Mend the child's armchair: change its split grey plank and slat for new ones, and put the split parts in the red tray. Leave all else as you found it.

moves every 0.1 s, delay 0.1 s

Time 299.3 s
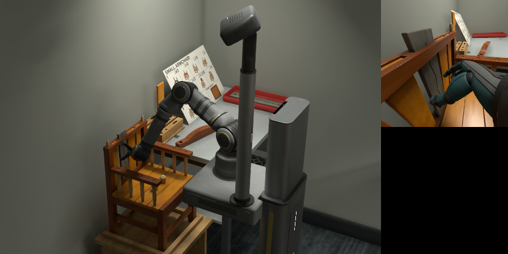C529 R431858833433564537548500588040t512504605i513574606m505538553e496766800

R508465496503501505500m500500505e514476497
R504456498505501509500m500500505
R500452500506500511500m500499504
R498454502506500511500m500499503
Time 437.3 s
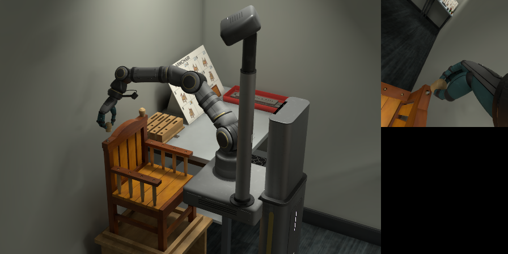C529 R415810813500600501430500428023t513520604i518556605m503555605e504756800

R496517503500483500500
R498517502500491500500
R500513501500496500500t501511498i499494499m500495499
Rt500509498i499495499m500496499
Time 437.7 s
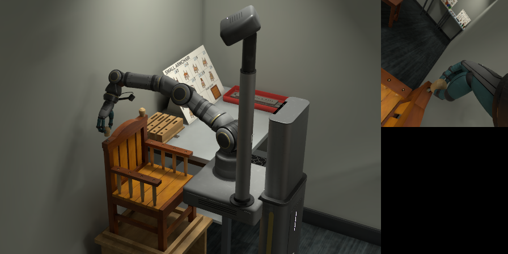C529 R413816814500600500446500416023t513520604i518556605m503555605e494770801

hold
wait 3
R500503500
R500507500
R500509500
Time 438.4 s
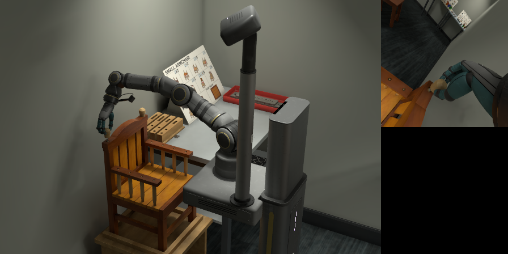C529 R413817813500600500446500416024t513520604i518557605m503555606e494771801

R500507501
hold
hold
R500499501
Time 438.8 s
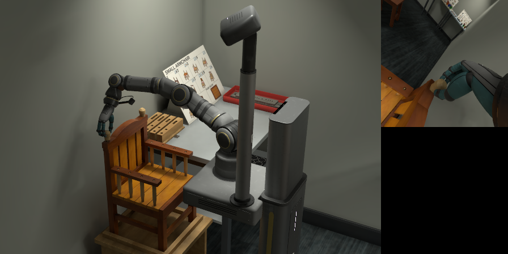C529 R413820814500600500446500416024t513520604i518557605m503555606e494771801

hold
R499500500
R500500499
hold
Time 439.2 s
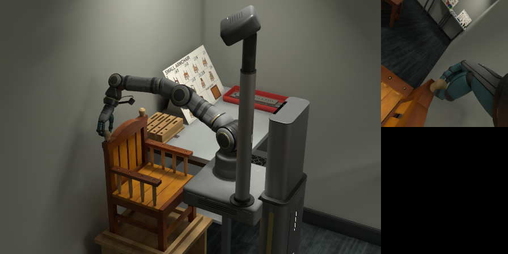C529 R413820814500600500446500416024t513520604i518557605m503555606e494772801

R502499499
hold
R502499501
R501500501
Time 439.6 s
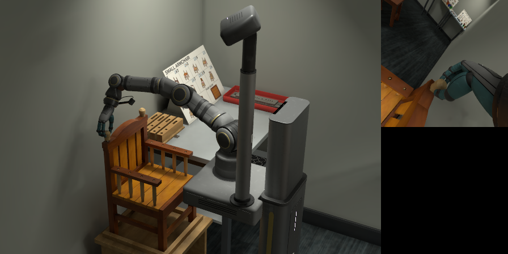C529 R413820813500600500446500416024t513520604i518557605m503555606e495771801

R500501501
hold
hold
hold
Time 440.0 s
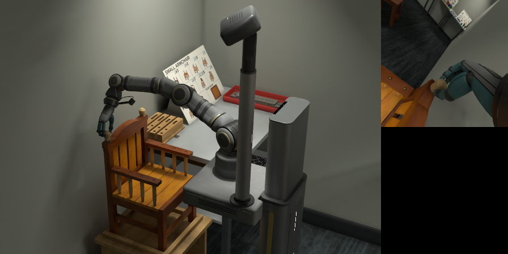C529 R413820813500600500446500416024t513520604i518557605m503555606e494771801

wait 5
R501501500
R501502500
R500503500
R500502500500503500500
R500501500500518500500
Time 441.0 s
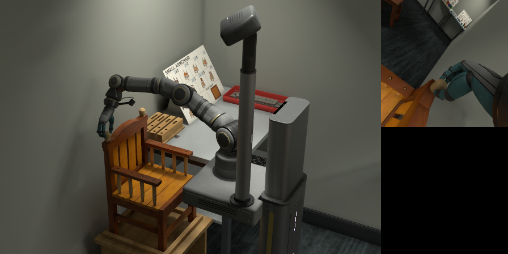C529 R413821813500600500446500416024t513520604i518557605m503555606e495771802

R500500500500535500500
R500500500500549500500
R500500500500556501500
R500501500500560501500t501512498
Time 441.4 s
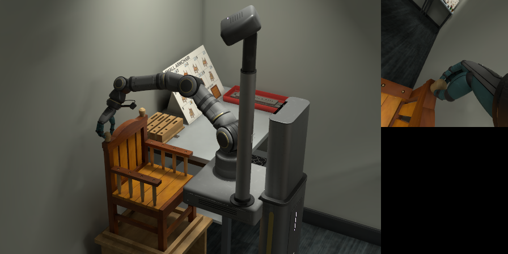C529 R413821813500600501421500438024t512519604i518556605m503555605e503759802

R501501500500562500500t501513497i500494498
R501501500500561500500t502515496i500493498m501495498
R501501500500559500500t502514497
R500501500500557500500t503513497i499492498m501493498
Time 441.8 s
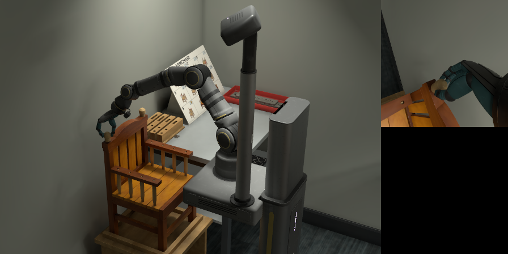C529 R413821813501600500400501508023t511521604i518556605m503556605e507744788

R500501500500557500500t503512497
R500501500501559500500
R500500500502560500500
R500499500502562499500
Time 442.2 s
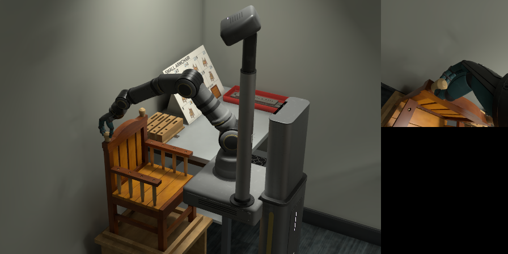C529 R413821814499600498429501571023t513521604i518557605m504556605e498743765

R500499500502562499500
R499499499501560499500
R499499499501555500500
R499499499500551500500
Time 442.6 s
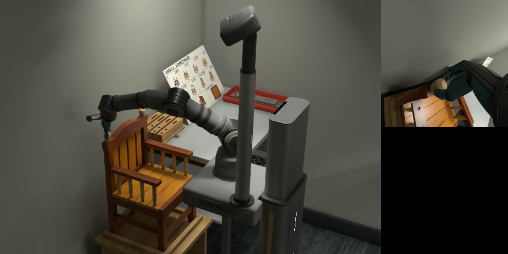C529 R413821814499600500497500600023t513520604i518556605m504555606e487757755

R500500499500537499500
R500500499500520499500
hold
hold
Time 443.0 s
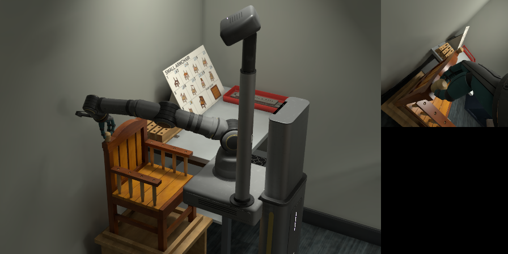C529 R413821814499600501545500589023t512520604i518556605m504556606e479772763

hold
R500500499500497500500t502509499i500495499m500496499
R500500499500493500500t500502500i500499500m500499500
R500499499500477500500t500499500i500501500m500501500
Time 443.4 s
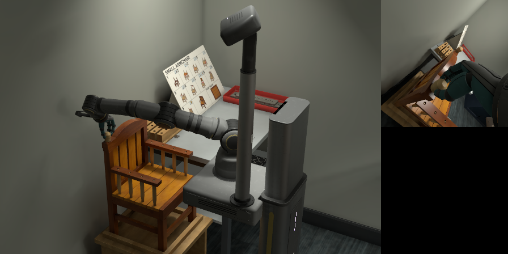C529 R413821814499600501544500590024t512520604i518557605m504556606e479773763

R500500500500461499500t500498500i500501500m500501500
R500500499500447499500t500498500i500502500m500502500
R501500499500441499500t500498500
R501500500500439500500m500502500
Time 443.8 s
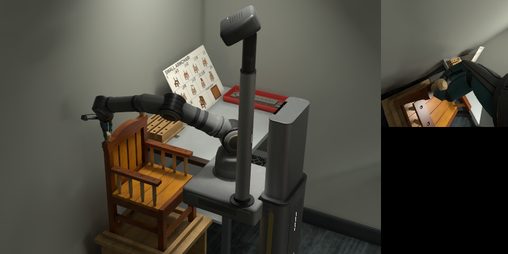C529 R413821814500600500499500600028t513518605i518559605m503558606e484760755

R501500500500438500500t500500499
R501501500500439500500t500501500
R501500500500440500500
R500499501500442500500m500499499
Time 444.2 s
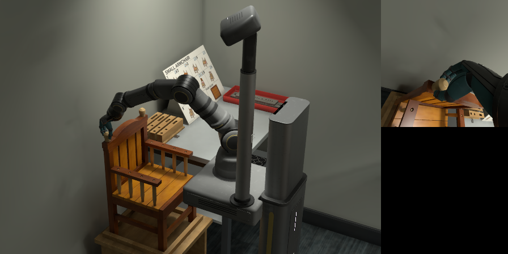C529 R413822813500600500431500572030t513518604i518560605m503560606e496745761

R500498501500442500500
R499497501500441500500
R500497501499439501500
R499496502498439501500m501499500
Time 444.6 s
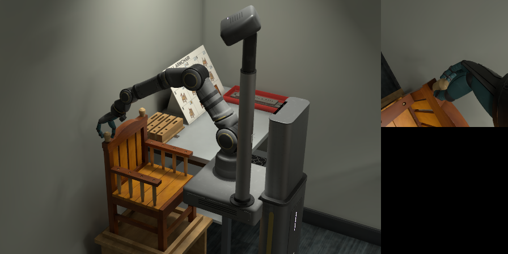C529 R413822813502600502400501509029t513518604i518560605m503559606e505743783

R500497502498438501500
R500498502498441501500
R500499502498444500500
R500500502498452500500t499501499
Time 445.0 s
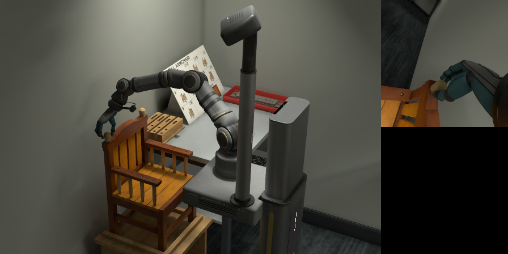C529 R413821813499600502420501440030t513517605i518560605m504559606e505756801

R501501502499469499500m500501500
R502501501
Rt499502499
Rt499502500
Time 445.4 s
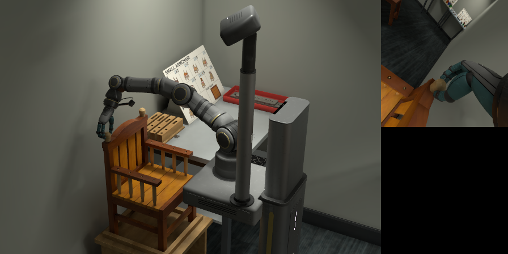C529 R413821813499600501446501416030t512517604i518560605m504559606e495771802

hold
Rt500499501i500496500m499495500
R501500501500501500500t501499501i500495500
R501500501500502500500i500495500m499494500
R501500501500504500500m500494500
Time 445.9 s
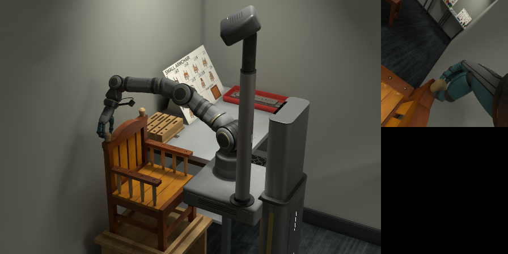C529 R413821813500600501445501416027t512517605i518557606m503556606e495771802

R501500501500506500500t501504499m500498499
R501500501500509500500t501509498i500495498m500498498
R501500502500516500500t501513498i499493498m500497498
R501499501500533501500t501512498i499492498m500495498
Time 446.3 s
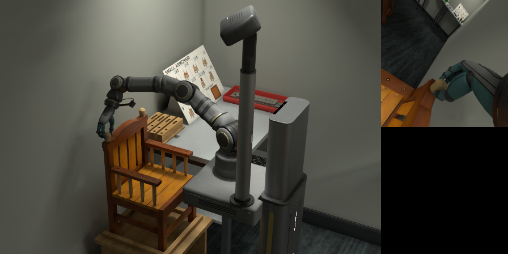C529 R413821813500600501438501421024t512519604i518556605m503555605e497768802

R500499501500549501500i499492498
R501500501500559501500
R501500500499561500500
R501501500500561500500
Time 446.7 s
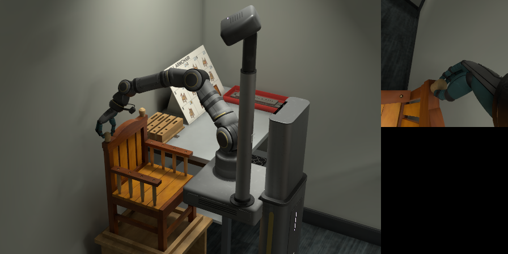C529 R413821813500600501405500468023t512519604i518555605m503554605e506753800

R502501500500561500500
R502501500500559500500
R501501500500558501500
R501500500500559500500
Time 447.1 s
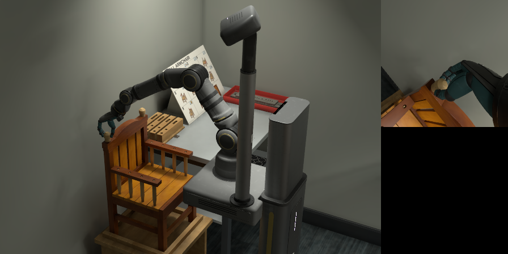C529 R413822814500600500408500540023t512521604i518557606m503555605e505742780

R501500500501561500500
R500499500501562500500
R500499500502562500500i499490497
R500499500501562499500
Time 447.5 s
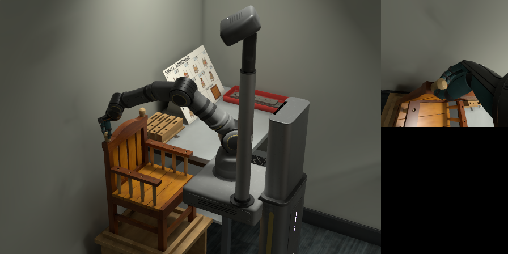C529 R413822814499600499459501591023t513520604i518556605m503555605e495747759

R500499499501558499500
R500499499501540499500
R501499498501520500500
hold
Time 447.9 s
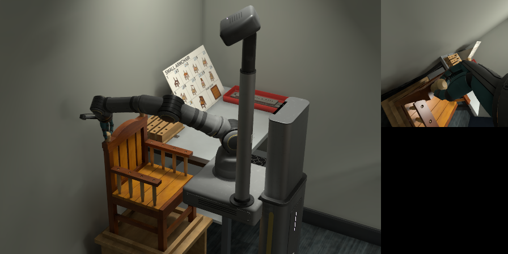C529 R413822814499600500520500598023t512520605i518556605m503554605e483762756

R501499499
hold
R500499499t500508498i500493498m501497499
R500499499500498500500t500503500i500498500m500499500
R500499499500492500500t500499500i500501500m500501500
R500499500500474499500t500498500i500501500m500501500
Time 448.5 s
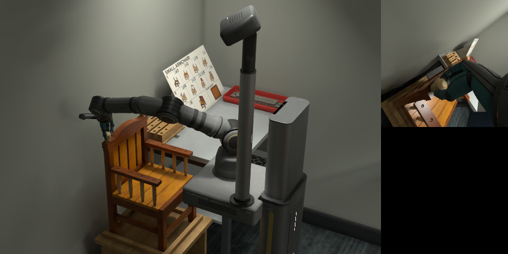C529 R413822814499600501522500598024t513520604i518556605m503555606e483763757

R500499500500455499500t500498500i500501500m500502500
R500500500500441499500t500497500i500502500m500502500
R501500499500436500500m500502500
R501501500499436500500t500499500
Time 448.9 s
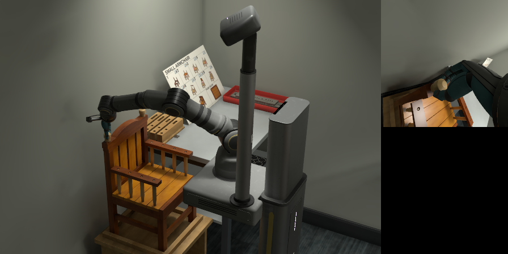C529 R413821814500600500478500597028t513517605i518559606m503557606e489753755

R501500500499438500500
R501499501500440500500
R500498501500442501500m500500499
R500497501500442501500
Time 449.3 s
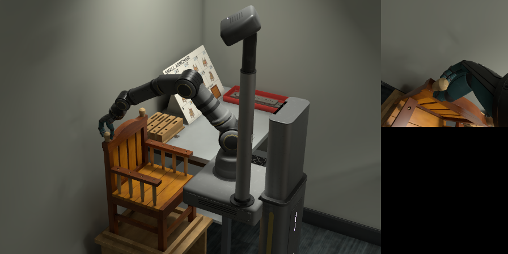C529 R414822813501600500416501555031t513516605i518560606m503559606e501742770

R499497501499439501500i499500499
R499496502499437501500
R499496502498435501500
R500497502498438501500t500501500m500502500
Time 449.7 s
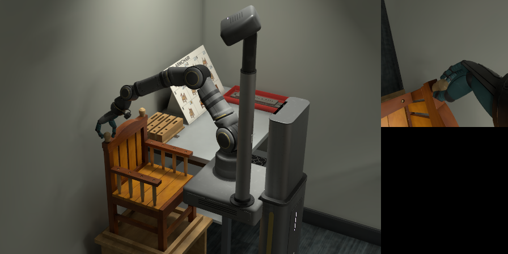C529 R413822813501600502401501485031t513516605i517560605m503559605e507747793

R501499502498442500500i501500501
R501500502498451500500
R502501502499468499500
R502501501499484499500t500501500
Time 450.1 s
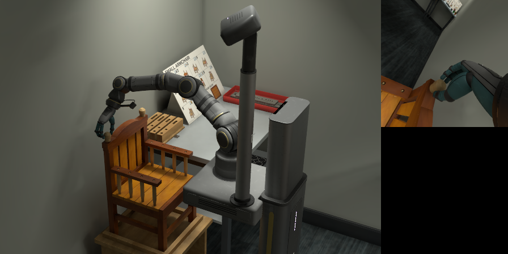C529 R413821813499600501435500424032t513517605i518561606m503561605e499766803

hold
Rm501500500
hold
R501500501500501500500t500504500i500495500m501497500
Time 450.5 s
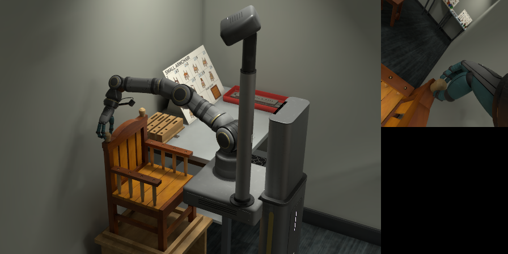C529 R413821813500600501447500415031t513517605i518560606m503561605e495772802

R501500501500502500500t500506500i500493500m500495500
R500499500500503500500
R500499500500504500500t500500499i500498499m500495500
R500499500500505500500t500500499m500495500
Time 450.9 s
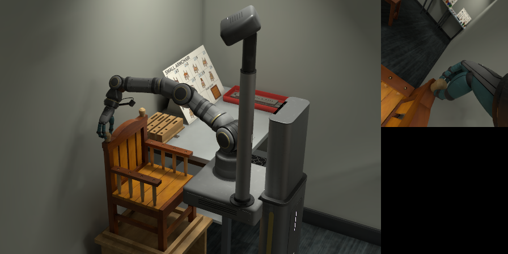C529 R413821813500600501445500417025t512519605i518557606m503557605e495771802

R501500501500508500500m500497500
R501499501500515500500t501507499i499494499m500500499
R500499501500531501500t501512498i499491499m500499499
R500499500500547501500t501513498i499491498
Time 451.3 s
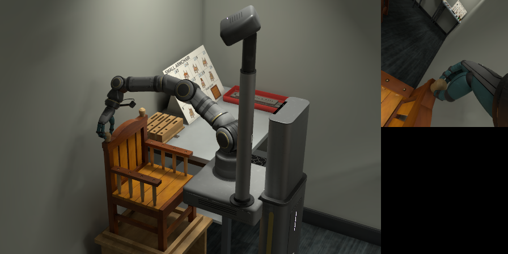C529 R413821813500600501434501425025t512519604i518556606m503556605e498767803

R501499500500558501500i499491498m500498499
R501500500500561500500t502513497m500498499
R501501500500562500500t503514497i499490497m500497499
R501501500500561500500
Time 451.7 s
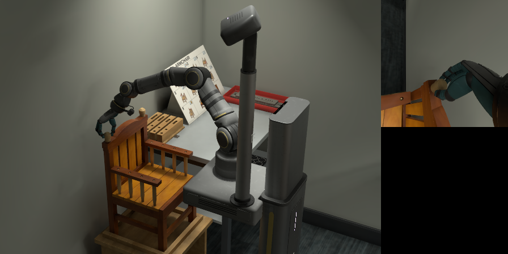C529 R413821813500600501401500483023t511520604i518556606m503556605e507750797

R501501500500560500500
R501501501500558500500t504512497
R501500501500558500500
R500500501501560500500
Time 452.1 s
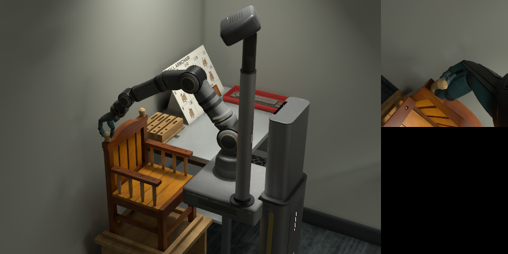C529 R413822814500600499415501553023t512521604i518557606m503556605e503742775

R500499500502561500500e465530444
R500499500502562499500t500512497
R499499500502562499500
R500499500501560499500
